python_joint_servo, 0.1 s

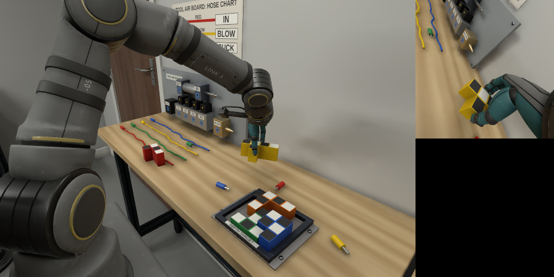R joints -41 28 -47 104 66 38 -74, 546 83 100, 0 -1 -100, 87 49 0, 46, tips 10 11 105, 18 69 106, 3 69 107. Torso joints 505. Base. Camera 67 -313 407, 56 72 -42, 78 -62 -3
arm.servo_j([-0.723, 0.497, -0.812, 1.808, 1.158, 0.659, -1.286])
arm.gripper.move(0.046)
arm.move_thumb(0.010, 0.011, 0.105)
arm.move_index(0.018, 0.069, 0.106)
arm.move_middle(0.003, 0.069, 0.107)
torso.move(0.505)
base.move(0.000, 0.000, 0.000)

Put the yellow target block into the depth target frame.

arm.servo_j([-0.579, 0.384, -0.783, 1.902, 1.116, 0.906, -1.710])
arm.gripper.move(0.031)
arm.move_thumb(0.011, 0.033, 0.101)
arm.move_index(0.017, 0.062, 0.106)
arm.move_middle(0.003, 0.057, 0.105)
